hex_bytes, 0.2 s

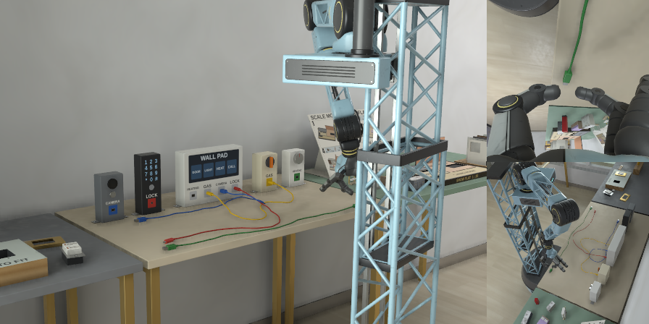R 413 590 2359, 20 93 32, -74 -7 66, 24, tips 0 -25 158, 30 125 157, 0 23 160, -30 125 157. Base. Camera 638, 0 20 98, 100 -1 0

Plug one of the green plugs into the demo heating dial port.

816807862800800800D0B800800800800800800800800800800800800800800800
